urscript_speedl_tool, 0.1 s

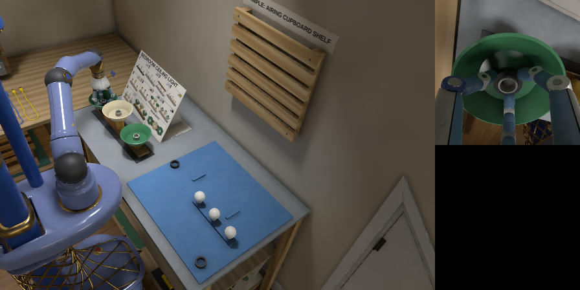R -491 1103 1392, 0 100 0, 48 0 -88, 35, tips 0 -25 146, 24 11 146, -20 15 145. Base. Camera 1200, 6 70 71, 100 -8 0

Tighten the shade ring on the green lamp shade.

speedl(in_tool([0.000, 0.000, 0.000, 0.00, 0.00, 0.00]), a=5)
rq_move(217)
set_thumb([-0.010, -0.160, 0.090])
set_index([0.229, 0.111, 0.180])
set_middle([-0.190, 0.139, 0.170])
set_base([0.000, 0.000, 0.00])
